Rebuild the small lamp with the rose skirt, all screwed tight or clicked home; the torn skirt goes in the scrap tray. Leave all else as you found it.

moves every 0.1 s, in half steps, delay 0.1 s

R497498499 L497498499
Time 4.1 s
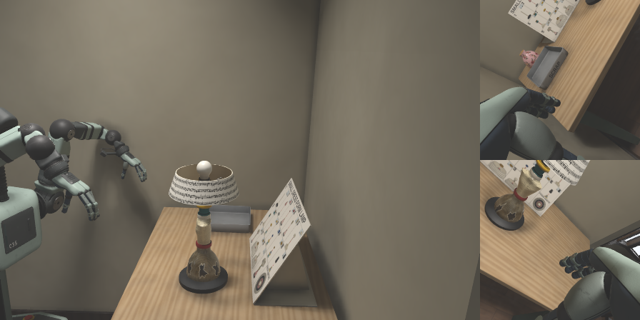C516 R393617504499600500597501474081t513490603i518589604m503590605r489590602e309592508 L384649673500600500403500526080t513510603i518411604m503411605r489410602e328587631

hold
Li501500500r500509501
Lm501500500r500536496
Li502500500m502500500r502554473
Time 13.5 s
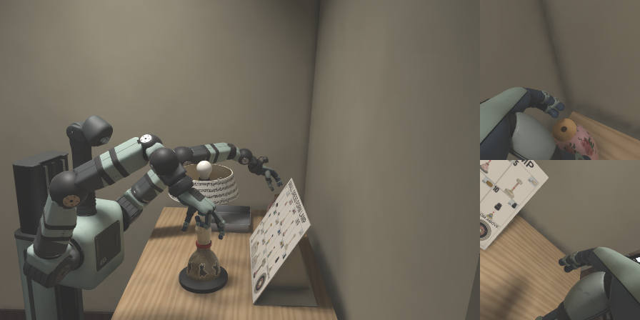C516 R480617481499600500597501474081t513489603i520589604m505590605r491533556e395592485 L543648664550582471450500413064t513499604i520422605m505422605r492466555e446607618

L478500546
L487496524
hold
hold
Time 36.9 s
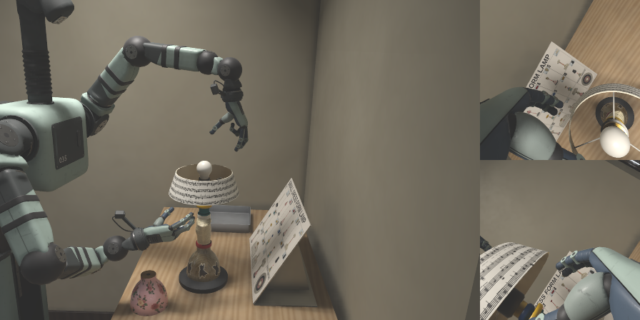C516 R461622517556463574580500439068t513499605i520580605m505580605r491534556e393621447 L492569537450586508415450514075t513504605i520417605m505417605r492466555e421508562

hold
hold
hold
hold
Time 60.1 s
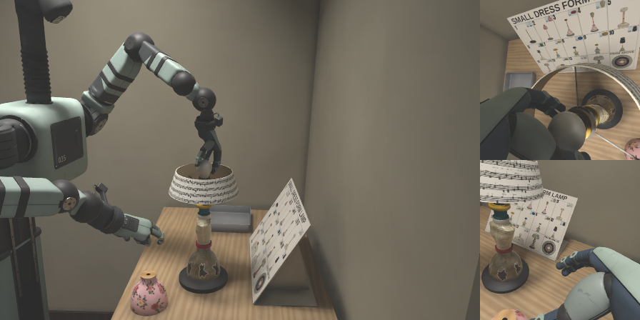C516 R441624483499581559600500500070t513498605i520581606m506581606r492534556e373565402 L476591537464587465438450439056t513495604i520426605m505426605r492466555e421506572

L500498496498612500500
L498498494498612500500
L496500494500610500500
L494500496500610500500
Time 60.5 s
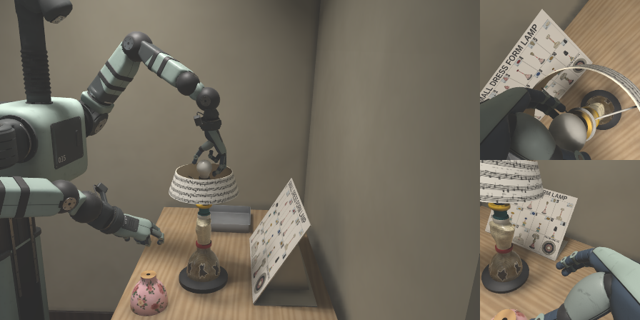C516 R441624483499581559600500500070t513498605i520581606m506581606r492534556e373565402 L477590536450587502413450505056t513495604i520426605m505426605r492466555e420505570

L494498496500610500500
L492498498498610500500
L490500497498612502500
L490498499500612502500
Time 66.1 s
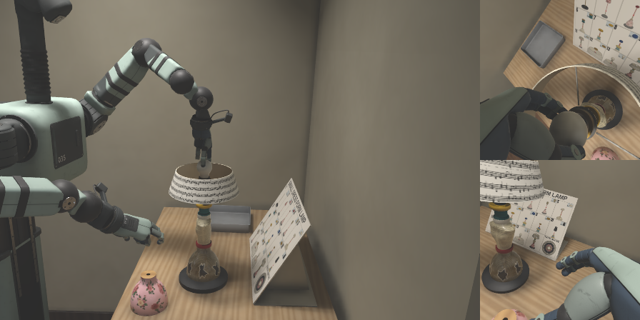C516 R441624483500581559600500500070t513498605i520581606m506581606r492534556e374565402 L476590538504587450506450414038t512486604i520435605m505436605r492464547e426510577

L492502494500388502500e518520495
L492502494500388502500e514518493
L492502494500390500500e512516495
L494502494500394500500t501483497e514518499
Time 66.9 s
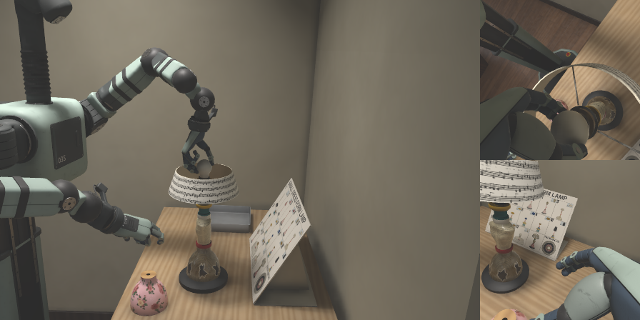C516 R441624483500581559600500500070t513498605i520581606m506581606r492534556e373566402 L475590536550587500587450499038t515486605i520435605m505436605r492464547e432517577

L496492502
L496492504498500500500t499483496
L498494504
hold
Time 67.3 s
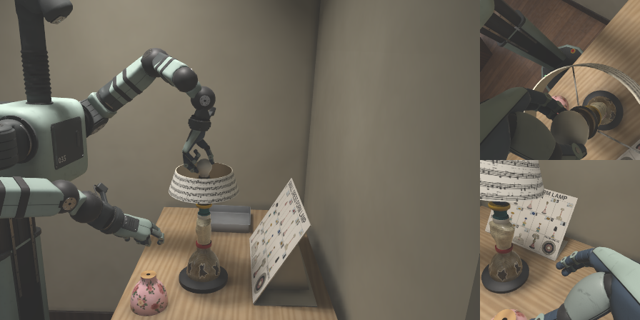C516 R441624483499581559600500500070t513498605i520581606m506581606r492534556e373566402 L475589536550587502587450503038t514486605i520435605m505436605r492464547e432517577

L498498502
hold
Rt500501500m499499500 L496494502
Rt500504500i500496500m499496500 L496480504
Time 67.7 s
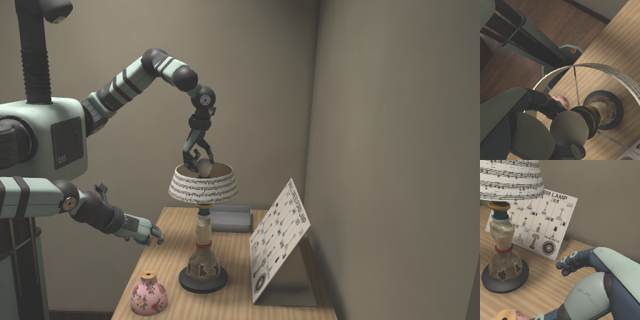C516 R441624483499581559600500500070t513498605i520581606m506581606r492534556e373566402 L475589536550587502587450503038t512486604i520435605m505436605r492464547e432517577

R500498504i500499500m500499499r500500499 L493466510500506498500
R507498514t499500500 L478464533500528498500e471466520
R518500529t500501500i500499500m500499500 L462474562500550500500e457456551
R535500550t500505500i500497500m500496500 L451486583500566502500e454460571
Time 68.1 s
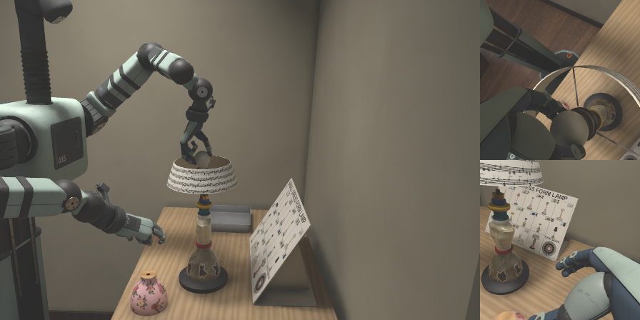C516 R443624484499581559600500500066t513501605i520579606m505579605r492534555e375566402 L473583540550586495586450491038t512486604i520435605m505436605r492464547e429513579

R550500567t500500499i500500499m500498501r500500501 L448496589498574502500e453470579
R561500580498500500500t500501500i500501500m500499500 L450502589498576500500
R567502584t500498500i501500500 L451504585500576500500
R569500584i500499500e598506570 L453516575500576500500e464500568
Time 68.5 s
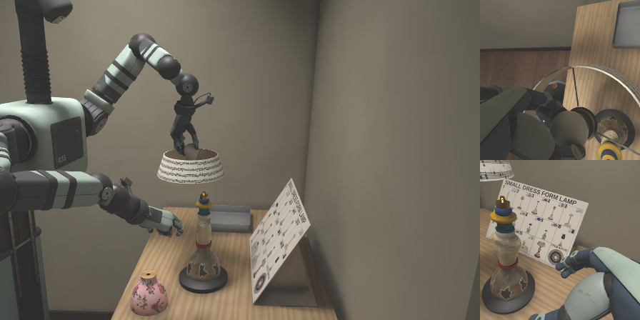C516 R454625499499581559600500501063t513502604i520579605m505577606r492534556e394565410 L462582558540586470569449448038t512486604i520435605m505436605r492464547e418506597

R569500586 L458530568500576500500e474512567
R567500586 L466550560500578500500
R565502584 L473566552500576502500
R553516577 L475580545500576502500
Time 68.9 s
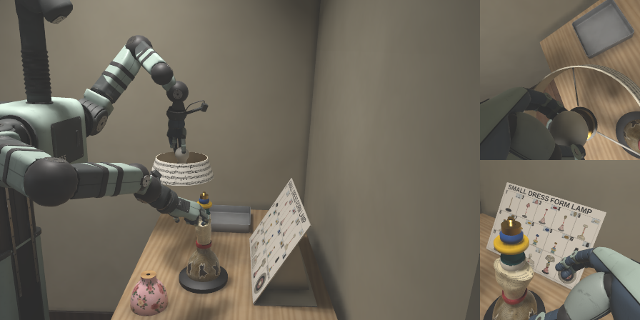C516 R469625518499581559600501501063t513502605i520577605m505577605r492534556e413566426 L454591572518586453529450419038t512486604i520435605m505436605r492464547e411507612

R536530568 L478590539500578500500
R517542553 L480592535500578500500
R504544538500500498500e516538539 L480592533500576500500
R496540526 L478594533498576500500
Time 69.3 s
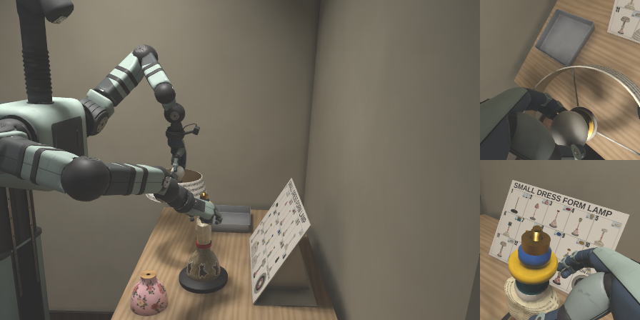C516 R477632532499581559600501501063t513502605i520577605m505577605r492534556e423569441 L449610580488587451481450416038t512486604i520435605m505436605r492464547e413515620

R497528518 L478594533498576498500
R497514510 L478592531500576498500
L480592531500576498500
L480594529500576498500
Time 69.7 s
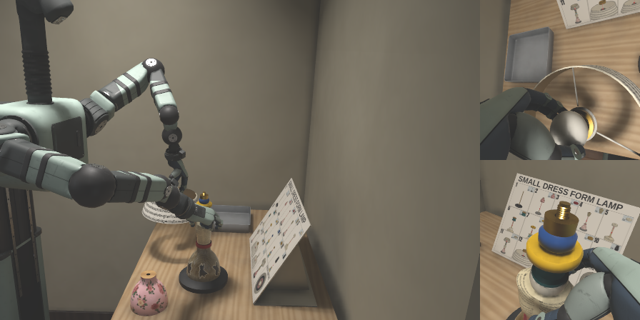C516 R477638536499581559600500501063t513502605i520577605m505577605r492534556e425575446 L444631588464586465439450439038t512486604i520435605m505436605r492464547e418526626

L480596525500572500500
L485590517500558500500
L492584507500544498500
L496574502500530498500
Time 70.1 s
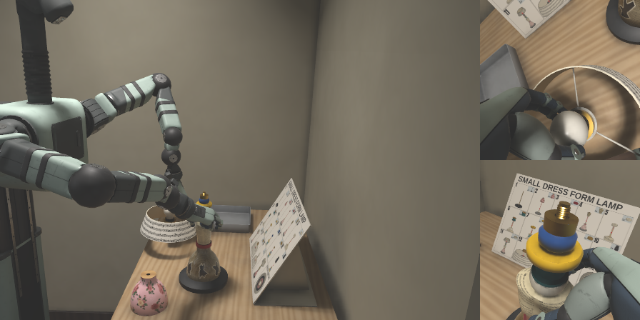C516 R477638535499581559600500501063t513502605i520577605m505577605r492534556e425575446 L441652594452586485418450474038t512486604i520435605m505436605r492464547e423540630

L498560498500520500500
L498542496498510500500
L498526498
L498512500500500498500
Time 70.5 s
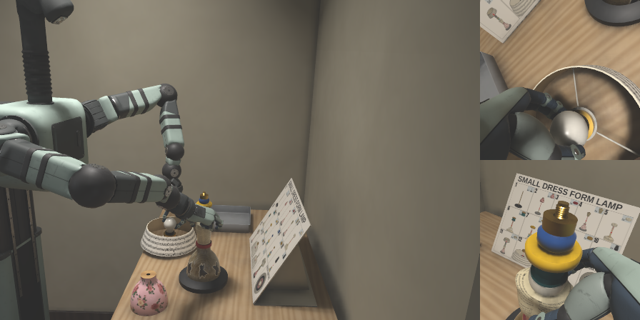C516 R477638535499581559600500501063t513502605i520577605m505577605r492534556e425575446 L441664594450586491415450485038t512486604i520435605m505436605r492464547e429549627

hold
hold
hold
hold
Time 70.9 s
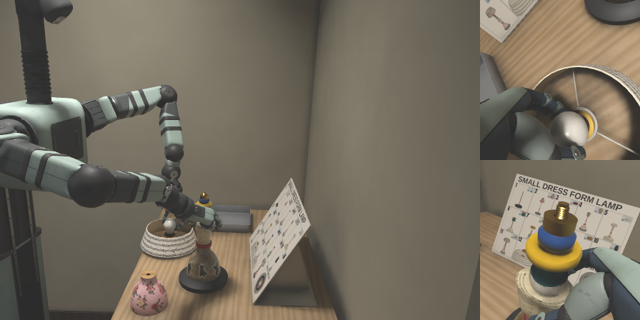C516 R476638535499581559600500501063t513502605i520577605m505577605r492534556e425575446 L440665594451587491415450485038t512487604i520436605m505437605r492464547e430550627

hold
R498498498
R498498496
hold
hold
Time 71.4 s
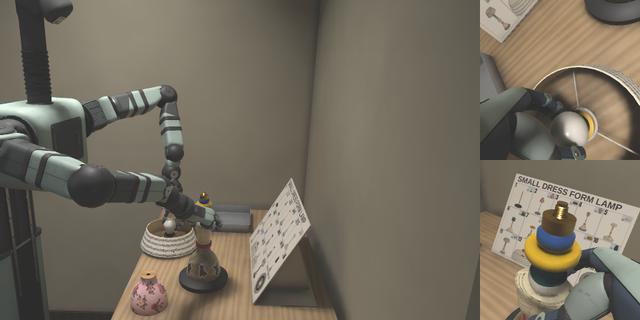C516 R477638535499581559600500501063t513502605i520577605m505577605r492534556e424575446 L441665594451587491415450485038t512487604i520436605m505437605r492464547e430550627

hold
R494500500t500503500i500496500m500497500 Lt501491499i500504500m500503500
R492502500t500504500i500495500m500495500 L498498500t500499500i500501500m500501500
Rt500504500i500495500m500495500 L500496500t500501500i500499500m500499500
Rt500504500i500495500m500495500
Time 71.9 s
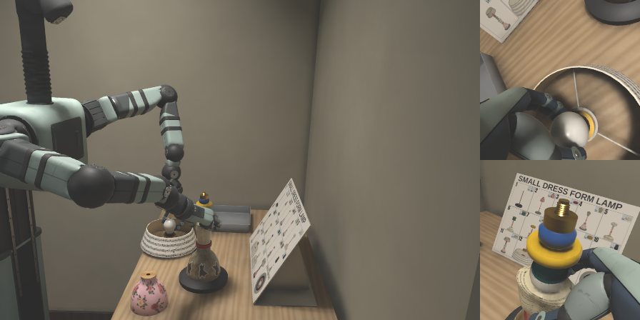C516 R476638535499581559600500501056t513504605i520573605m505573605r492534556e424575445 L441665594451587491415450485040t512489604i520436605m505437605r492464547e430550627

Rt500504500i500495500m500495500 L500494500t500500499i500499500m500499500
Rt500504500i500495500m500495500 L500492498t500501500i500498500m500498500
Rt500504500i500495500m500495500 L502488498t500504500i500495500m500495500
Rt500504500i500495500m500495500 L508482500t501508500i500491500m500491500r500501504
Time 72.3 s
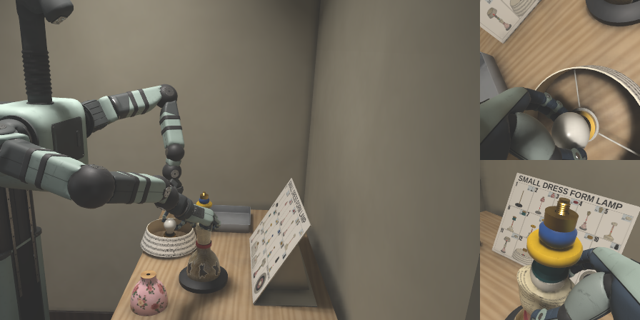C516 R476638535499581559600500501047t513508605i520568605m505568605r492534556e424575445 L441664594451587491415450485043t512490604i520434605m505435605r492464547e430550627

Rt500499500i500495500m500495500 L518464503t501508500i500490500m500490500r500501505
Ri500501500m500495500 L526450504t501505500r500500505
Rt500501500i501500500m500499500 L528444504r500501505
Rt500509499i500497499m500498499r500500499 L528446504r500501504e486470503
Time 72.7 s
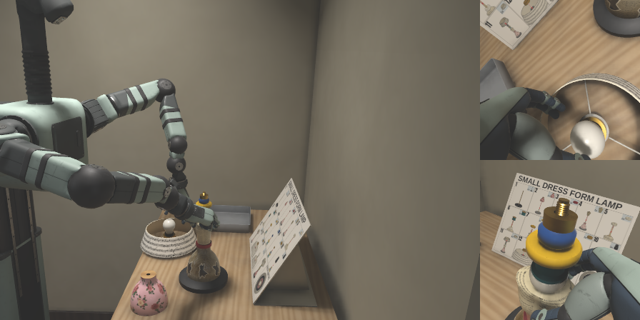C516 R476638535499581559600500500045t513507605i520565605m505563606r492534556e424575445 L446656595451587491415450485061t513498604i520424605m505424605r492465552e428544627

Rt501516498i499493499m500495498r500500497 L522456503
Rt501519498i499491499m500492498 L514470501
Rm500492498 L504486500
Rt501518498i499490499m500491498r500500498 L500494498
